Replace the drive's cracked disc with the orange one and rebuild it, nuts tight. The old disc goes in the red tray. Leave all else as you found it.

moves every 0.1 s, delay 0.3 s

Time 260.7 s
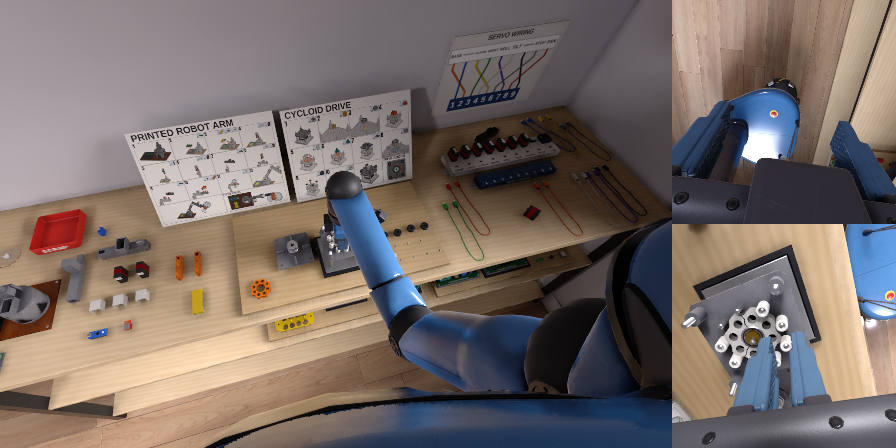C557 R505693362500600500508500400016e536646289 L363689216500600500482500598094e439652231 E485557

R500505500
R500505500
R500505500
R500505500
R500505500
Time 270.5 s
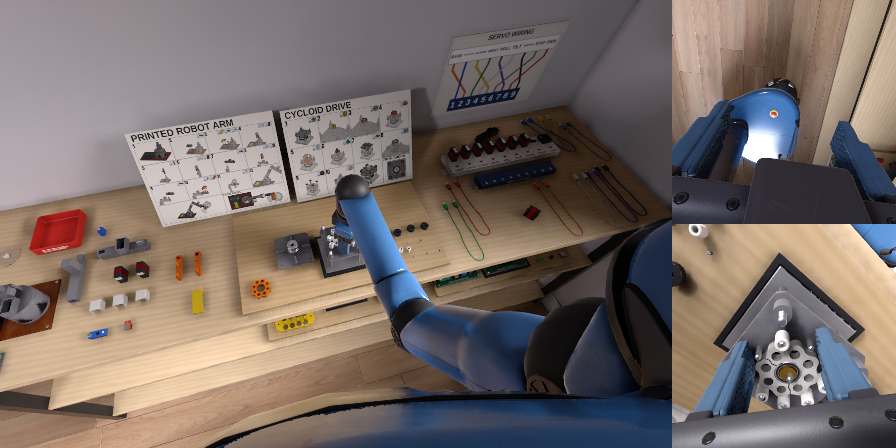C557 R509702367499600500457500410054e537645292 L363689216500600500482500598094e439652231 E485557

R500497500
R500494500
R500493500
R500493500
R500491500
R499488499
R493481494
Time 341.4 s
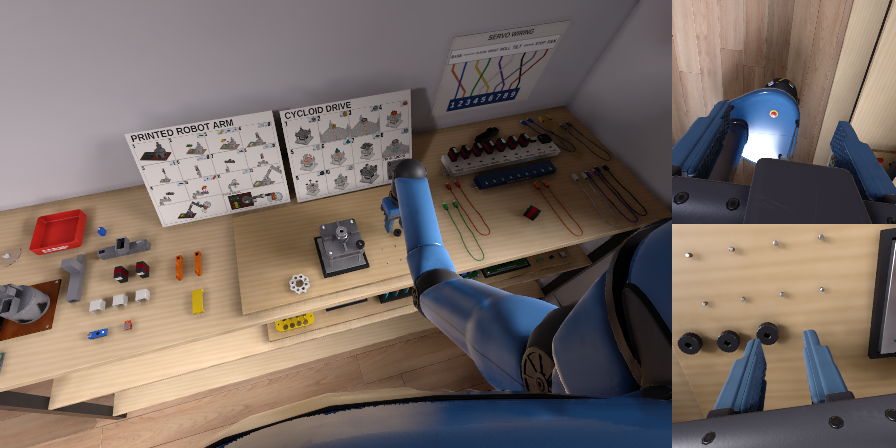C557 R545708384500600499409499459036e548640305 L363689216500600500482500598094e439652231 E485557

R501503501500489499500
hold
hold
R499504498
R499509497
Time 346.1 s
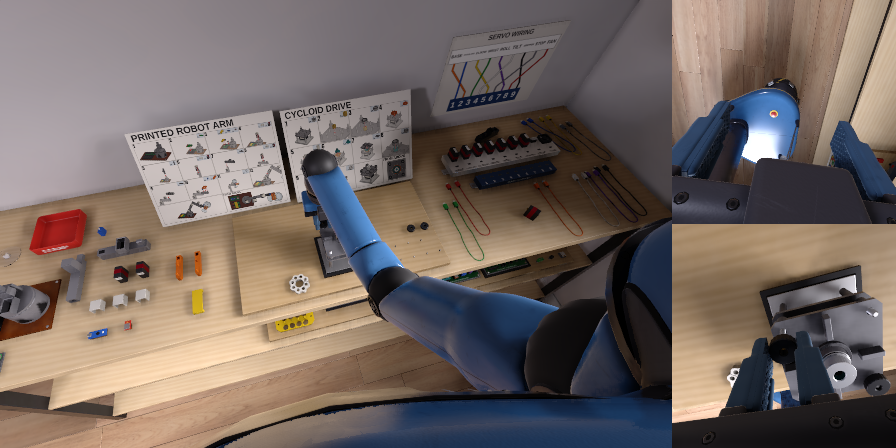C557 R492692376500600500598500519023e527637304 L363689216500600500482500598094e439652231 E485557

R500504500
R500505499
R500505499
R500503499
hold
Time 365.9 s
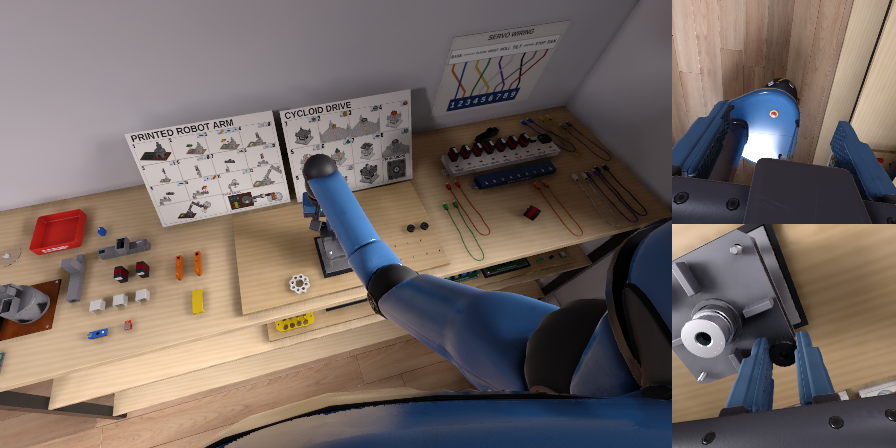C557 R491696377500600500400500506024e527637305 L363689216500600500482500598094e439652231 E485557

R500500500500559500500
R500500500500559500500
R500499500500558500500
R500500500500558500500
R500500500500559500500
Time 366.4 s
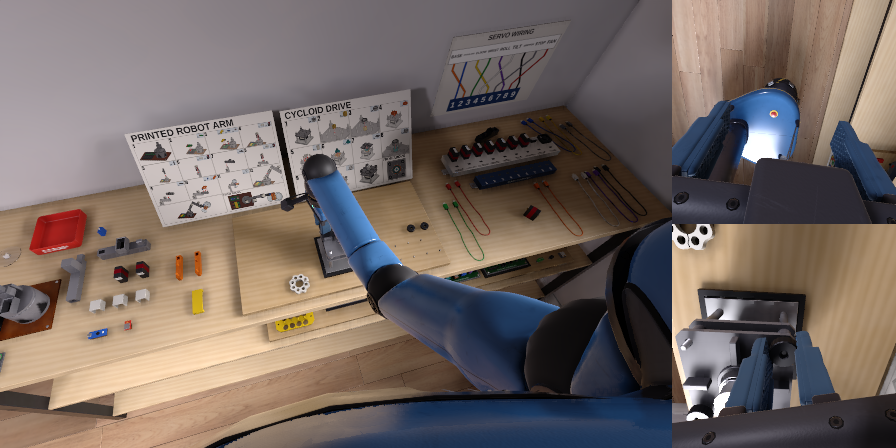C557 R491696377500600500462500593024e527637305 L363689216500600500482500598094e439652231 E485557

R500500500500559500500
R500500500500555500510
R500500500500534500506
hold
hold
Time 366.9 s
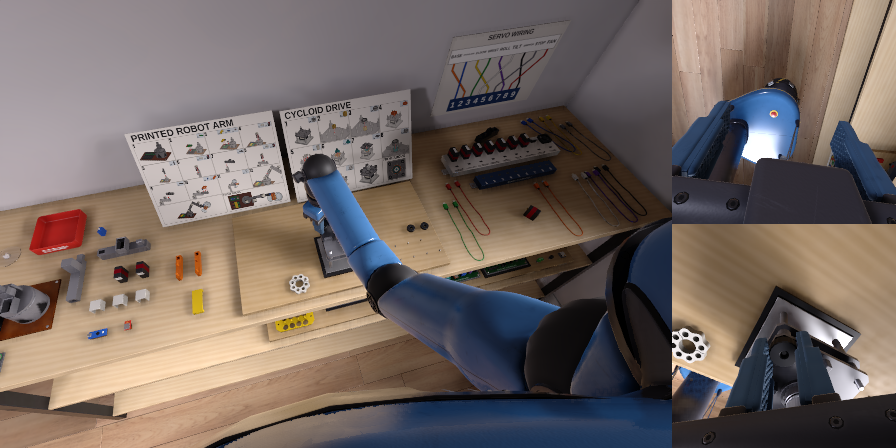C557 R491696377500600500566500575024e526636305 L363689216500600500482500598094e439652231 E485557

R500499499500500500500
hold
R500500500
hold
hold
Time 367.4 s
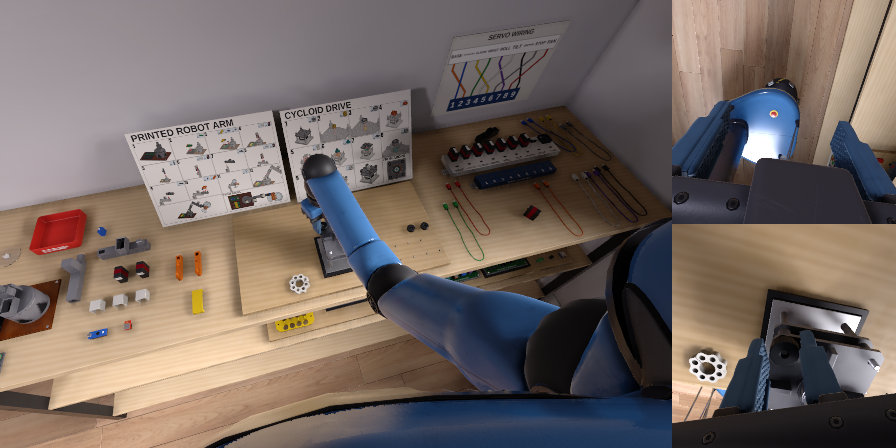C557 R491696377500600500580500560030e527637305 L363689216500600500482500598094e439652231 E485557

hold
R500500500500475500500
R500500500500450500500
R501499500500442500500
R501499499500442500500
R500500499500442500500
R500500500500441500500
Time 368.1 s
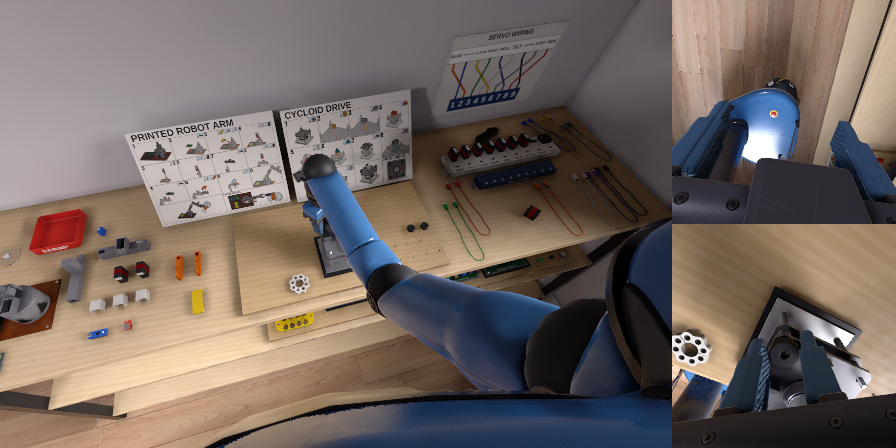C557 R491696377500600500552500585030e526636305 L363689216500600500482500598094e439652231 E485557

R500500500500441500500
R500500500499441500500
R500500500499441500500
R500499500500442500500
R500500500500442500500
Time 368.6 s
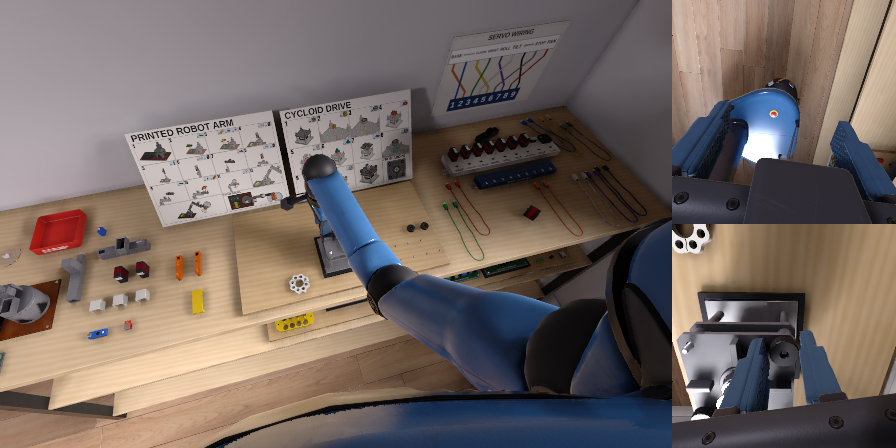C557 R491696377500600501446500584030e527637305 L363689216500600500482500598094e439652231 E485557

R500500500500441500500
R500499500500441500500
R500499500500441500500
R500500500500442500500
R500500500500442500500
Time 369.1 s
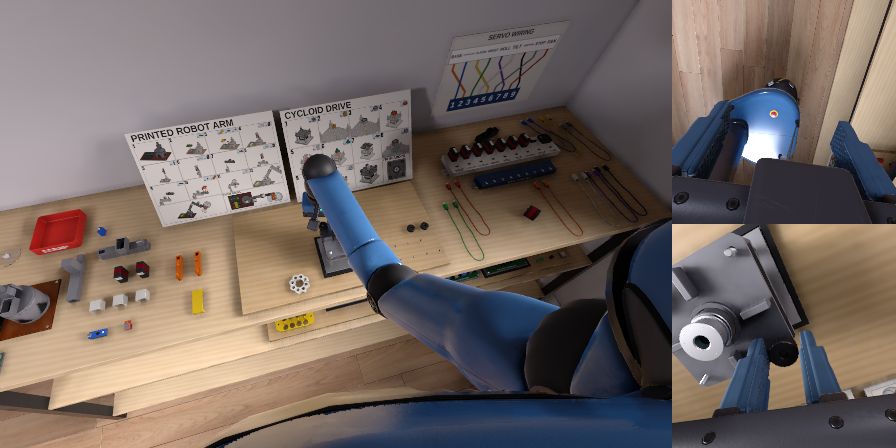C557 R491696377500600500401500488030e527637305 L363689216500600500482500598094e439652231 E485557

R501500500500441500500
R501500500500441500500
R500500499500442500500
R500500499500442500500
R500499500500441500500
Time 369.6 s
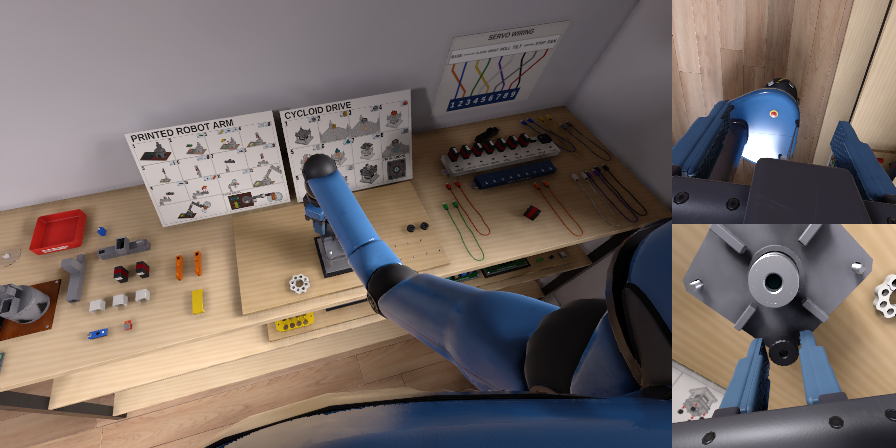C557 R491696377500600500468500405030e527637305 L363689216500600500482500598094e439652231 E485557

R500499500500441500500
R500500500500442500500
R500500500500442500500
R500500500501441500500
R500500500501445500470
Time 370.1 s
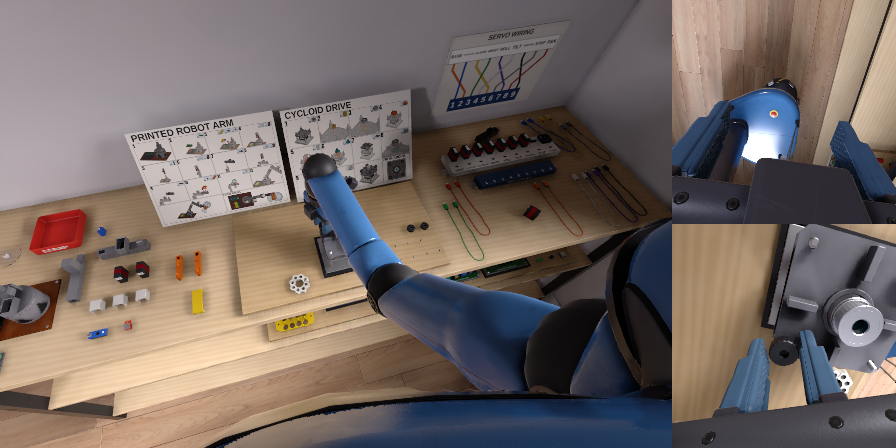C557 R491696377500600500571500430030e527636305 L363689216500600500482500598094e439652231 E485557

R500500499500466500500
R500499500
hold
R500500500500500500500
R500500500
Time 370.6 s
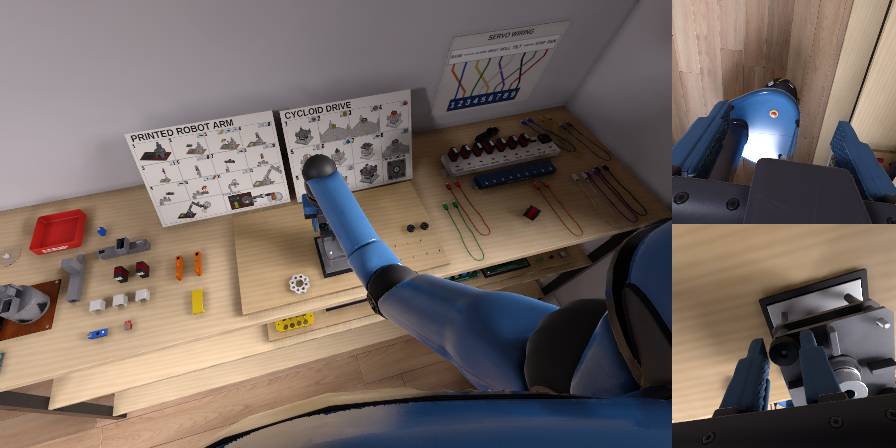C557 R491696377500600500598500518030e527637305 L363689216500600500482500598094e439652231 E485557

hold
hold
R500500500500525500500
R500500500500550500500
R500500500500558500500
R500500500500558500500
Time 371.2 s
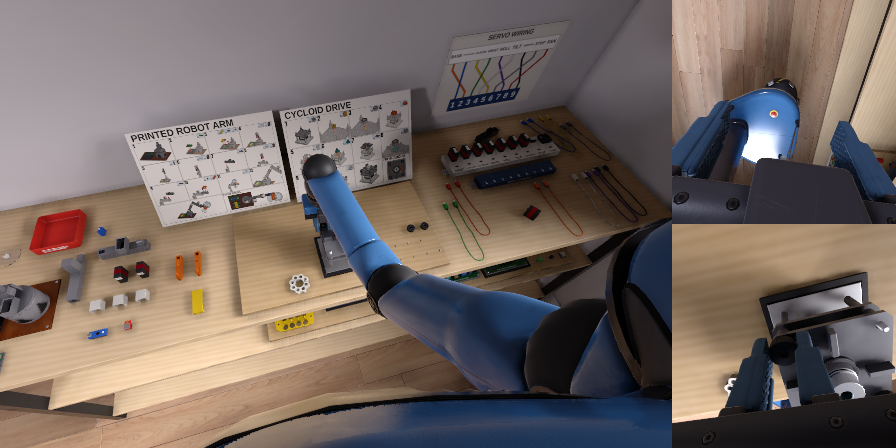C557 R491696377500600500598500520024e527637305 L363689216500600500482500598094e439652231 E485557

R500500500500558500500
R500500500500559500500
R500500500500559500500
R500500500500559500500
R500500500500559500500
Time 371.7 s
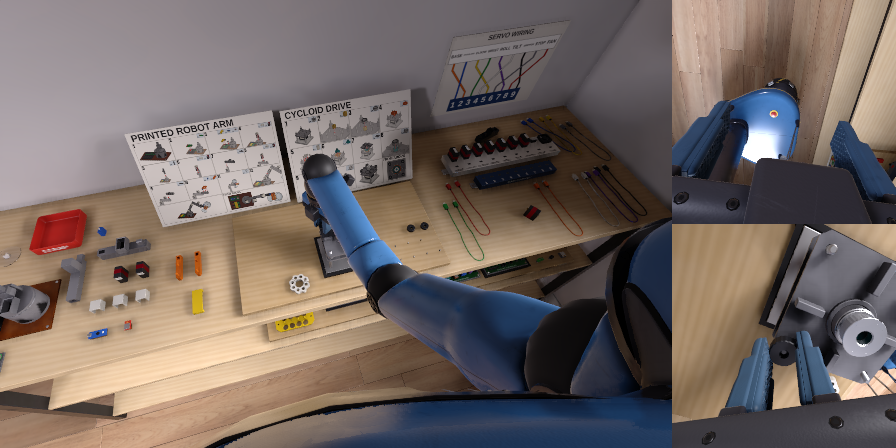C557 R491696377500600500566500425024e527637305 L363689216500600500482500598094e439652231 E485557

R500500500500559500500
R500500500500558500500
R500500500500558500500
R500500500500559500500
R500500500500559500500
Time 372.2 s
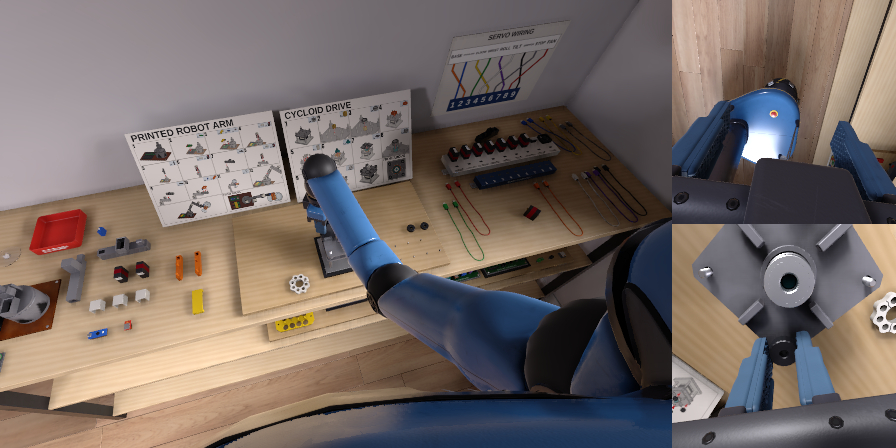C557 R491696377500600500461500408024e527636305 L363689216500600500482500598094e439652231 E485557

R500500500500559500500
R500500499500558500500
R500500499500558500500
R500500499500559500500
R500500500500559500500
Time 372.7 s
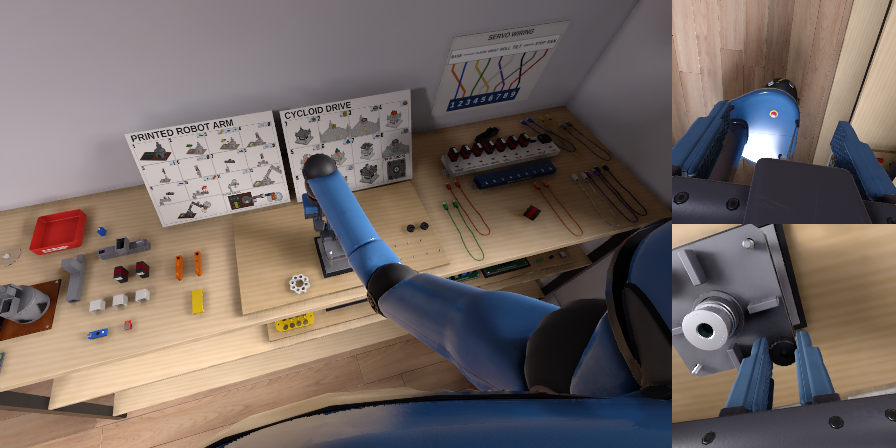C557 R491696377500600500400500495024e527637305 L363689216500600500482500598094e439652231 E485557

R500500500500559500500
R500500500500559500500
R500500500500559500500
R500500500500559500500
R500500500500556500500
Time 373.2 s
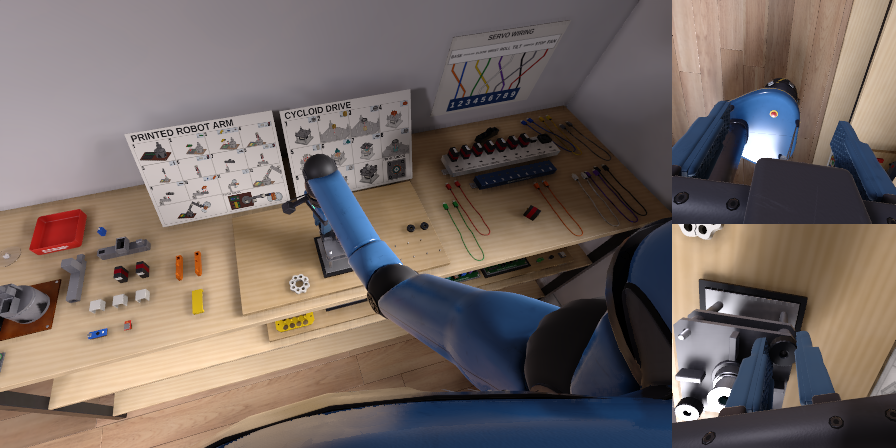C557 R491696377500600500452500588024e527637305 L363689216500600500482500598094e439652231 E485557

R500500500500543500500
R500500500500528500500
R500500500500499500500
hold
hold
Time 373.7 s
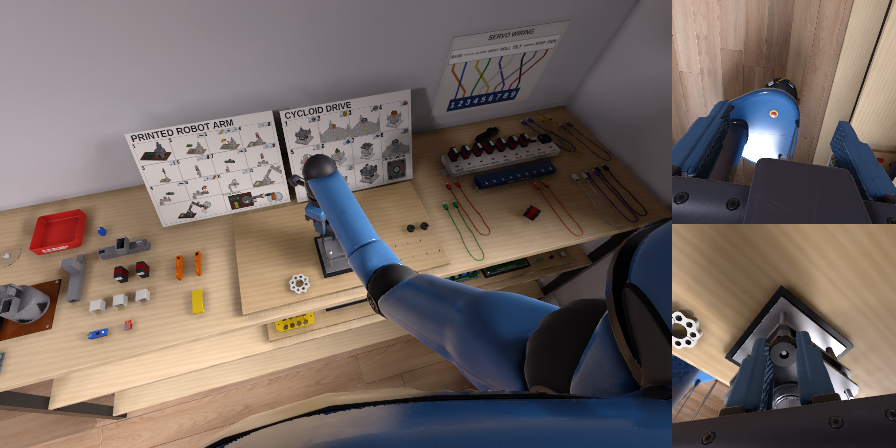C557 R491696377500600500548500588024e527637305 L363689216500600500482500598094e439652231 E485557

hold
hold
R500500500500522500500
R500500500500542500513
R500500500500532500500
R500500500500512500500
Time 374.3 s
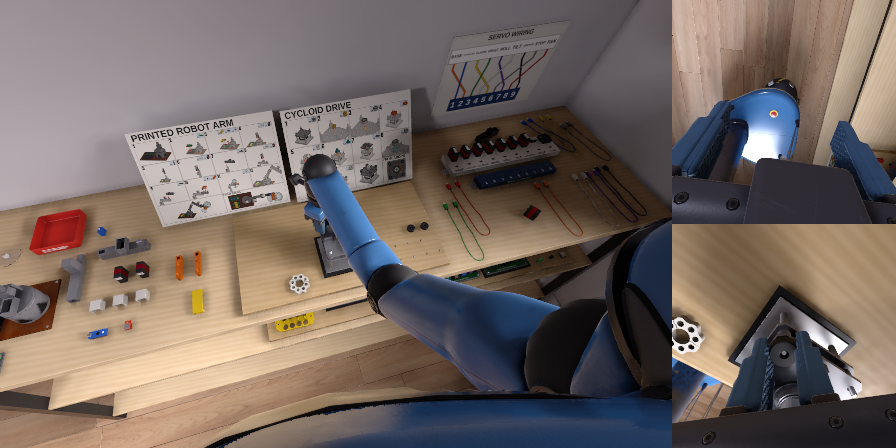C557 R491696377500600500548500588023e527637305 L363689216500600500482500598094e439652231 E485557

hold
hold
hold
R501498500
R501490499
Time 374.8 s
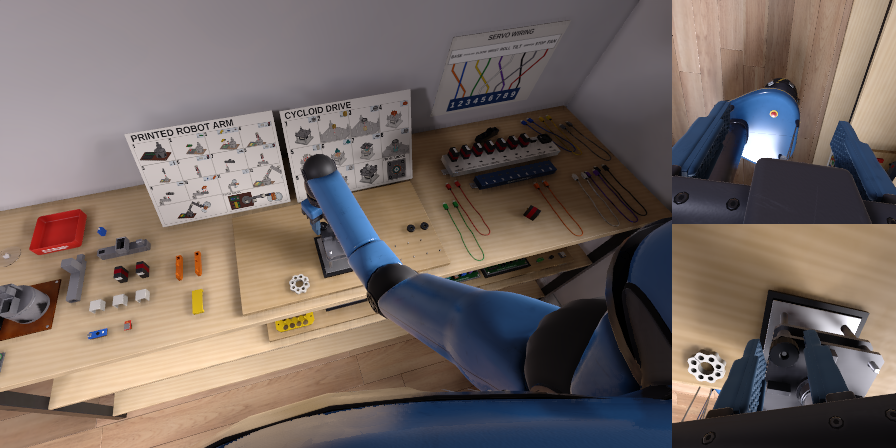C557 R491696377500600500579500561036e527637305 L363689216500600500482500598094e439652231 E485557

R502483500500496500500
R512480502500477500500
R524481504500457500500
R532489506500449500500
R536497507499449500500
R538503507499449499500
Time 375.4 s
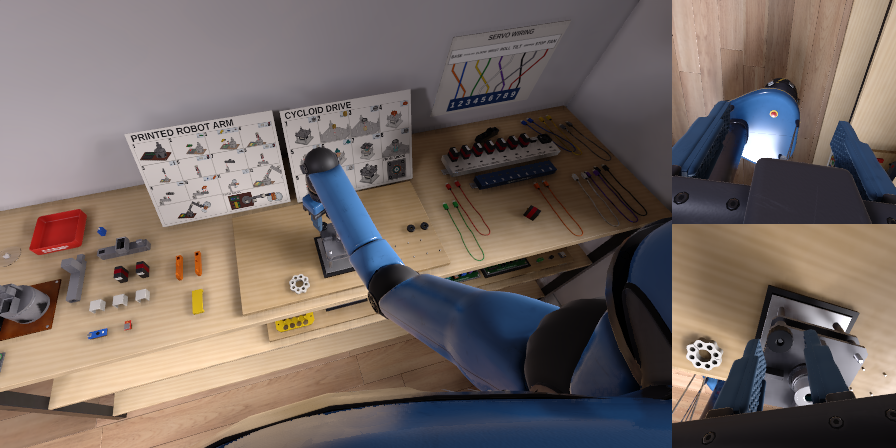C557 R494690377500600500569500572036e528637305 L363689216500600500482500598094e439652231 E485557

R538506507500449499500
R536510507500449500500
R534514507500448500500
R534516507500448500500
R535516506500449500500
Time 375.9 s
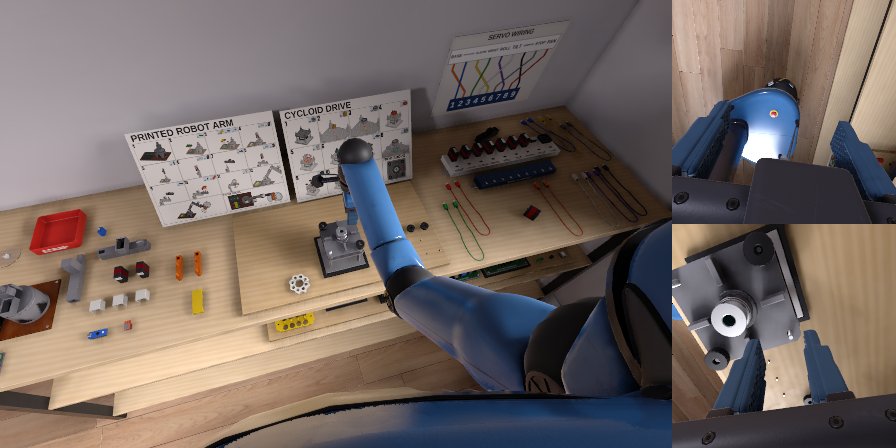C557 R513689381500600500479500598036e535639305 L363689216500600500482500598094e439652231 E485557

R535517506500449500500
R534517507501449500500
R534516507501449500500
R534516506500449499500
R534516506500448499500
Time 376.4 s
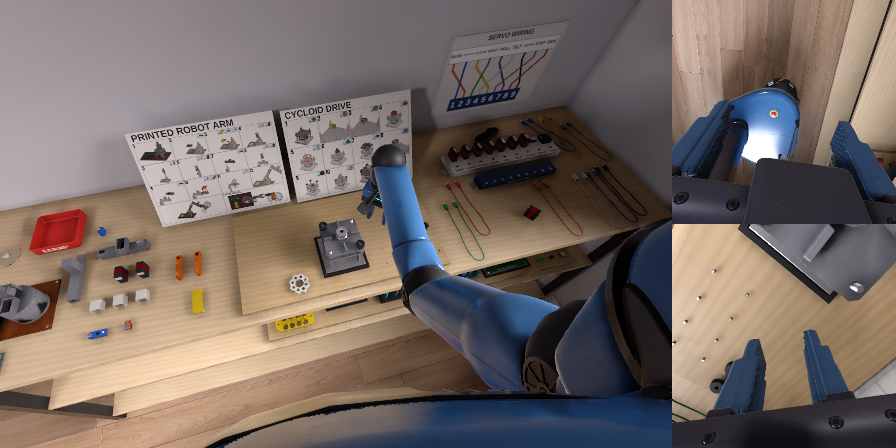C557 R532697385499600499407500537036e543639306 L363689216500600500482500598094e439652231 E485557

R534516507501448500500
R532518506501448500500
R527522505500448499500
R519521504500455499500
R509511502500475500500
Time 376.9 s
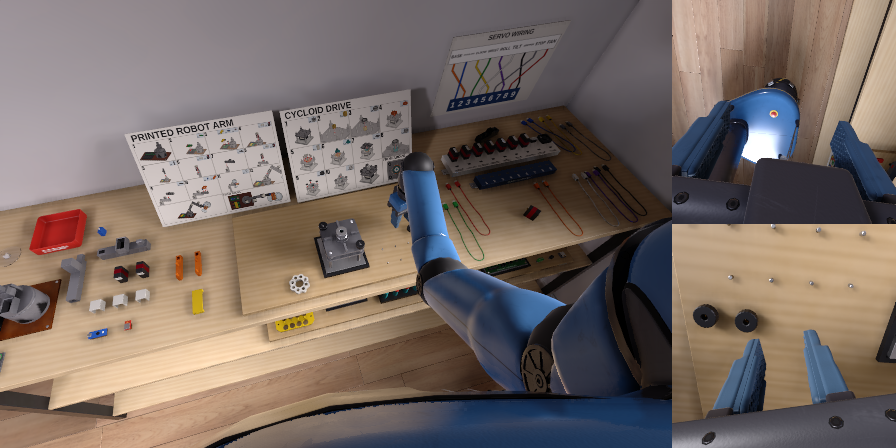C557 R551707389499600500418499443036e550637309 L363689216500600500482500598094e439652231 E485557

hold
hold
hold
hold
R500505500
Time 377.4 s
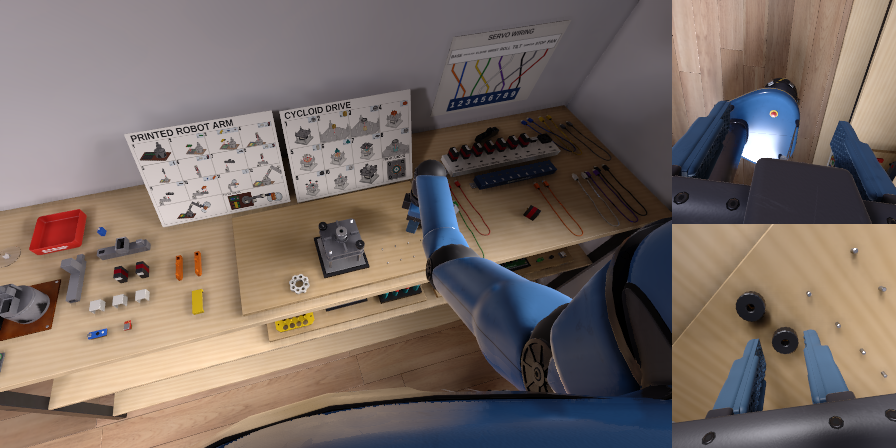C557 R560715390500600499466499406036e554634314 L363689216500600500482500598094e439652230 E485557

R500510500
R500511500
R500510500
hold
hold
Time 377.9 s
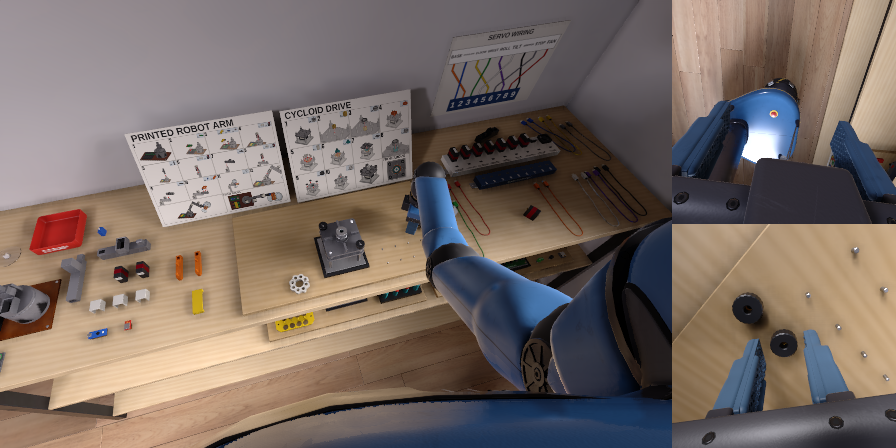C557 R560717390500600500466499406036e554634314 L363689216500600500482500598094e439652231 E485557

R500500500
R500500500501500500464
hold
hold
hold
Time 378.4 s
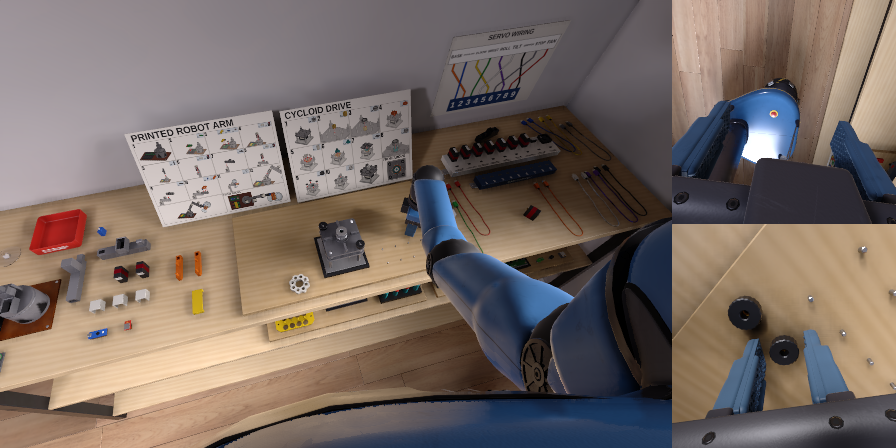C557 R560720390500600500466500406036e554633316 L363689216500600500482500598094e439652231 E485557

hold
hold
hold
hold
R500496500
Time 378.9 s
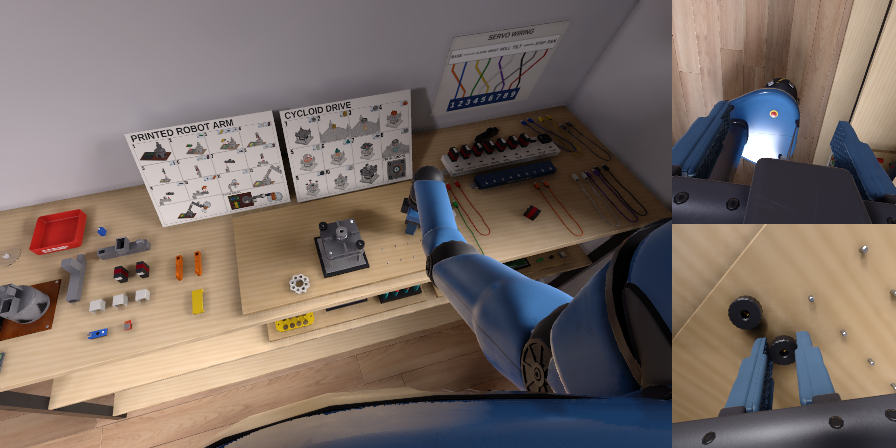C557 R560720390500600500466500406024e554633315 L363689216500600500482500598094e439652231 E485557

R498491499500497500500
R487482497500482500500
R475474495500466500500
R467472492499459500500
R462475491499458500500
R460477491500458500500
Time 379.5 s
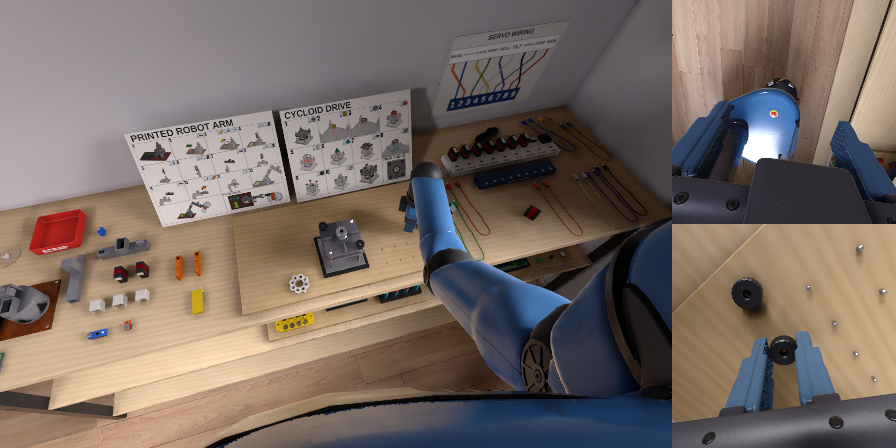C557 R556714389500600501484501401024e552635312 L363689216500600500482500598094e439652231 E485557

R460477491500457500500
R460477491499457500500
R460477491499457500500
R461477491500458500500
R461479491500458500500
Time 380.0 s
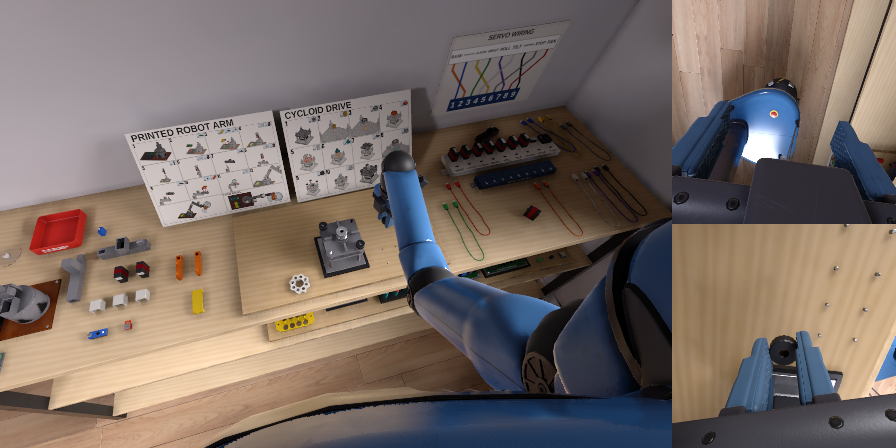C557 R535700385500600501561500421024e545640305 L363689216500600500482500598094e439652231 E485557

R465488492499458500500
R472497494499461501500
R485500497500476501500
hold
R501500500500499500500
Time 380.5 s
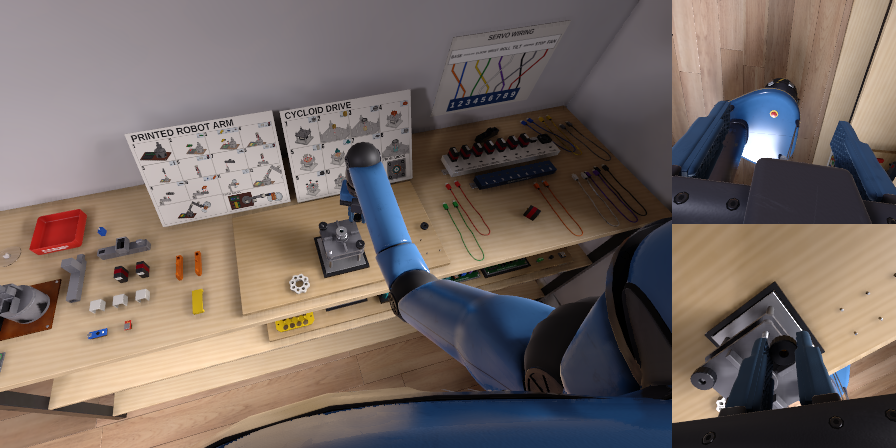C557 R514691380501600500599499489024e537640304 L363689216500600500482500598094e439652231 E485557

hold
R500500500
R499501502
R499502504
R500502505
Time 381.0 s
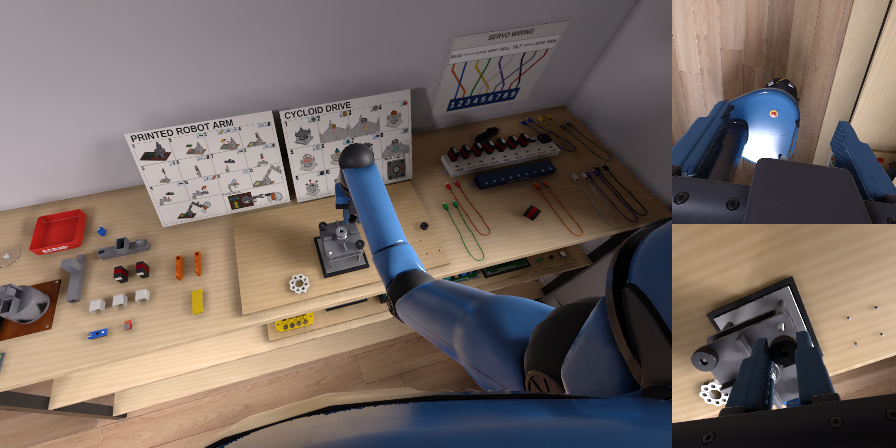C557 R512691380500600500600500504024e535640303 L363689216500600500482500598094e439652231 E485557

R501502505
R500503504
R500504502
R500504500
R500504499
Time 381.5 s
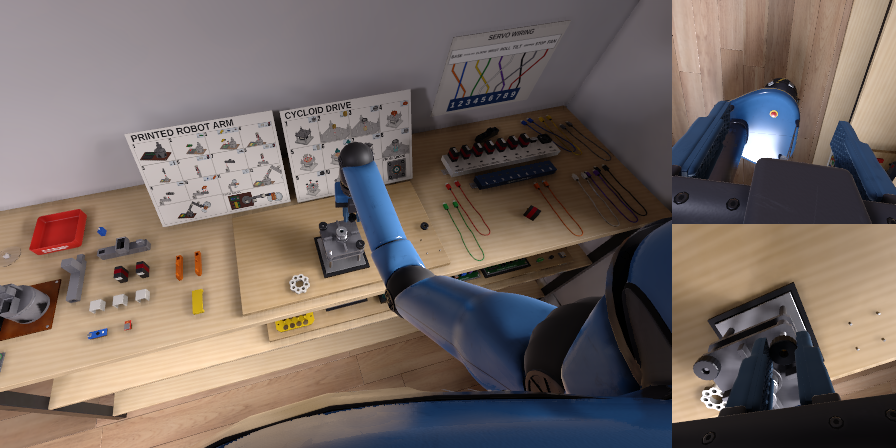C557 R512692382500600500600500504024e535639305 L363689216500600500482500598094e439652231 E485557

R500505500
R500506500
hold
R500501499
hold
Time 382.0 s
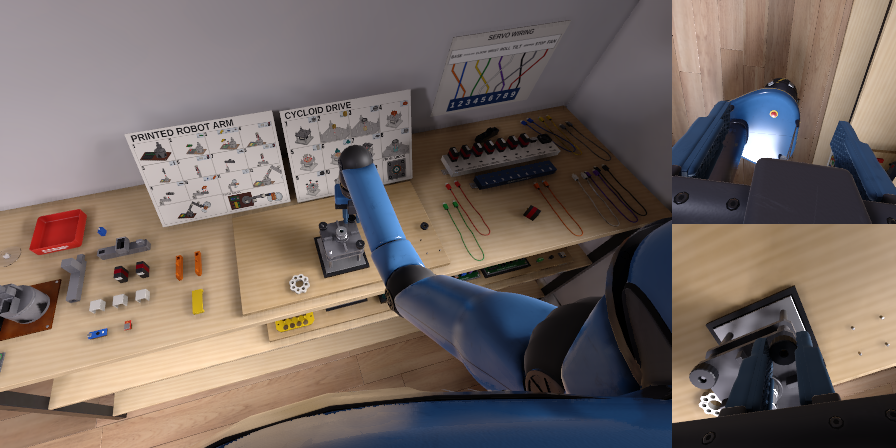C557 R512695382500600501600500504024e535638306 L363689216500600500482500598094e439652231 E485557

hold
R500501499500525500500
R500501499500550501500
R500501499500558501500
R500501499500559501500
R500501499500560501500
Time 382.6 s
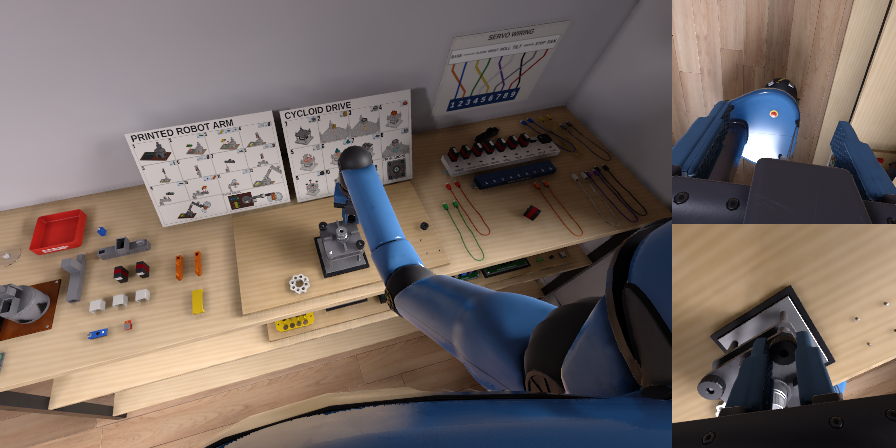C557 R512695382500600501597500478024e535638306 L363689216500600500482500598094e439652231 E485557

R500501499500559501500
R500501499500559501500
R500501499500560500500
R500501499500559500500
R501501499500559501500
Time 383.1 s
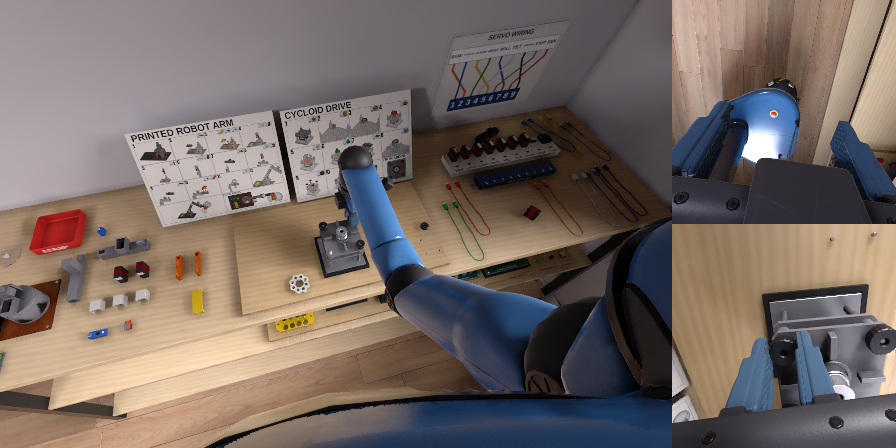C557 R512695382500600500523500403024e535638306 L363689216500600500482500598094e439652231 E485557

R501501499500559500500
R500501499500560500500
R500501499500559500500
R500501499500559500500
R500501499500559500500
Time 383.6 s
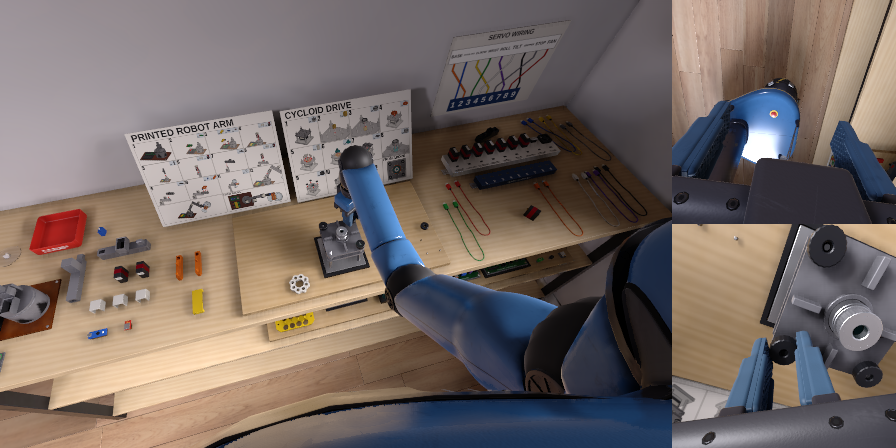C557 R512695382500600500422500437024e535638306 L363689216500600500482500598094e439652231 E485557

R500501499500559500500
R500501499500559500500
R500501499500559500500
R500501499500559500500
R500501499500559500500
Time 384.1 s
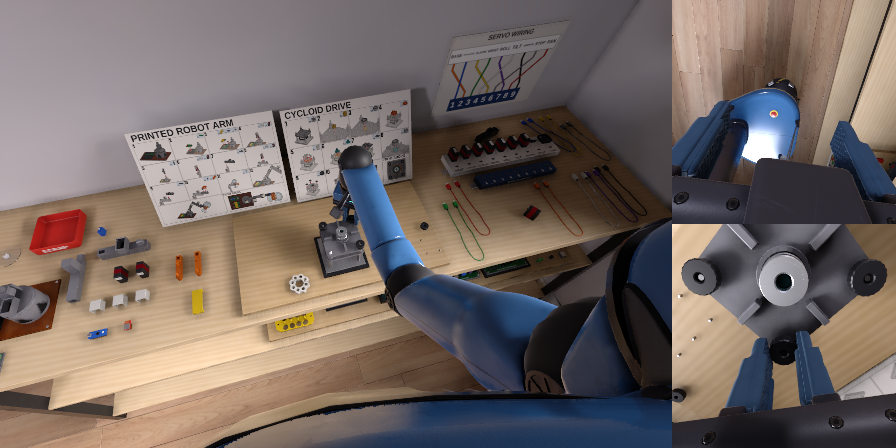C557 R512695382500600500410500543024e535638306 L363689216500600500482500598094e439652231 E485557

R500501499500559500500
R500501499500559500500
R500501499500559500500
R500501500500559500500
R500501500500559500500
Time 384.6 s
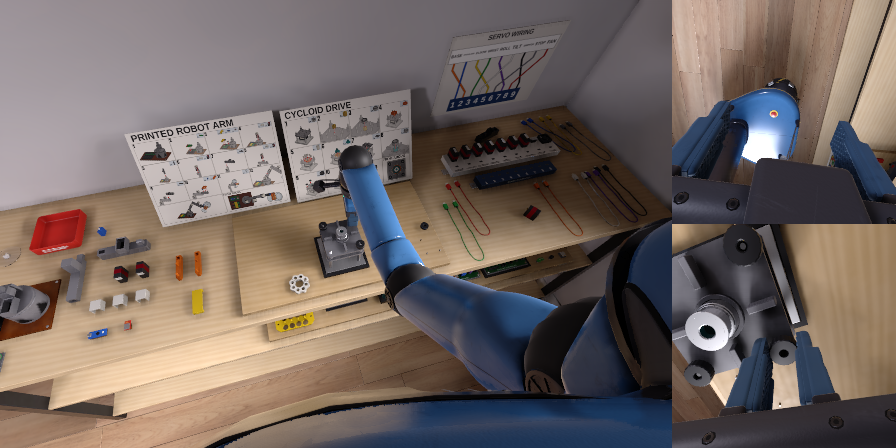C557 R512695382500600500500500600024e535638306 L363689216500600500482500598094e439652231 E485557

R500501500500555500510
R500501500500534500506
hold
hold
hold
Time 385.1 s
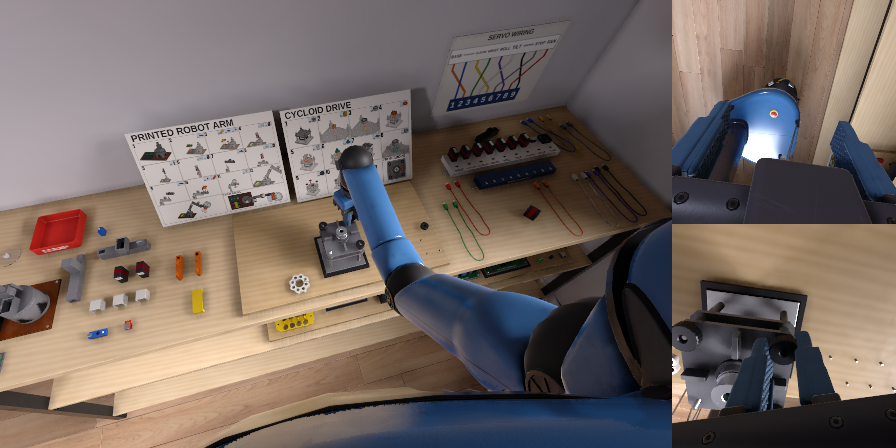C557 R512695383500600500587500550024e535638306 L363689216500600500482500598094e439652231 E485557

hold
hold
R500500500
hold
hold
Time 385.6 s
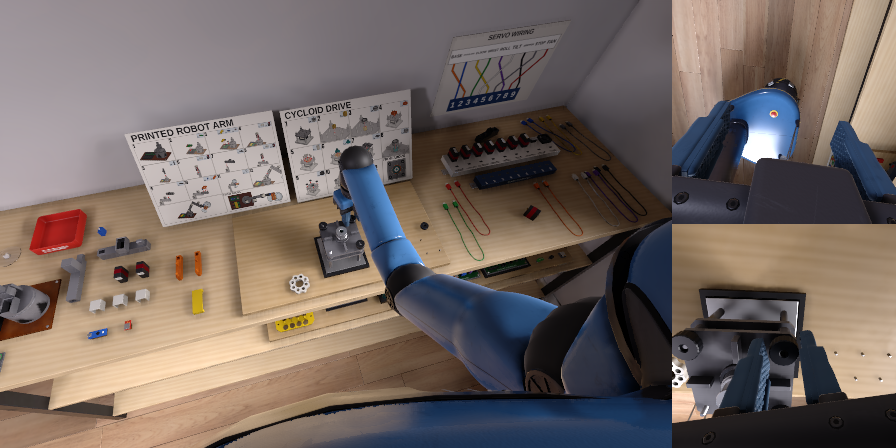C557 R512695382500600500589500546030e535638306 L363689216500600500482500598094e439652231 E485557

R500499500500475500500
R500500500500450500500
R500500500500442500500
R500500500500442500500
R500499500500442500500
R500500500500441500500
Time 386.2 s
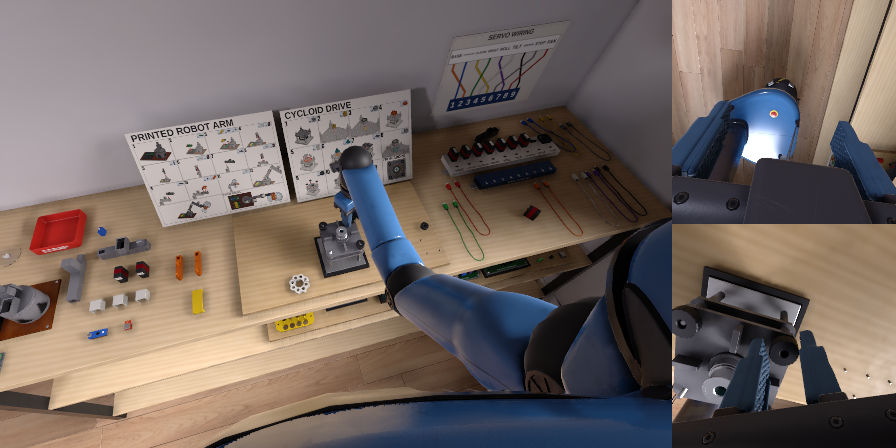C557 R512695382500600500565500576030e535638306 L363689216500600500482500598094e439652231 E485557

R500500500500441500500
R500500500500441500500
R500499500500441500500
R501500500500442500500
R501500500500442500500
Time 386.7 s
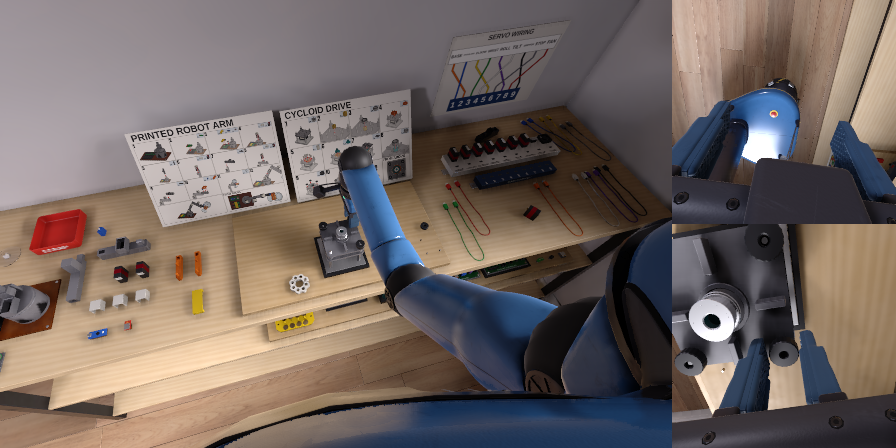C557 R512696382500600500460500592030e535638306 L363689216500600500482500598094e439652231 E485557

R500500499500442500500
R500499499500441500500
R500499500500441500500
R500500501500441500500
R500500500500441499500
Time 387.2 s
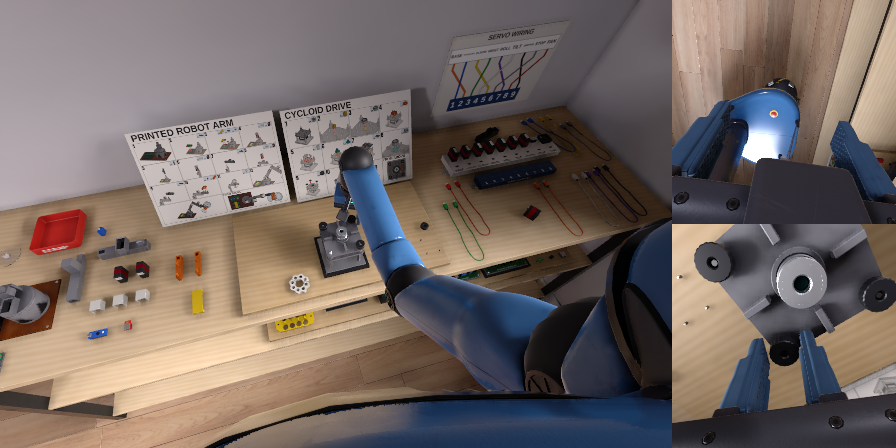C557 R512696382500600500400500504030e535638305 L363689216500600500482500598094e439652231 E485557

R500500500500442499500
R500500500500442500500
R500499500500441500500
R500499499500441500500
R500500499500441500500
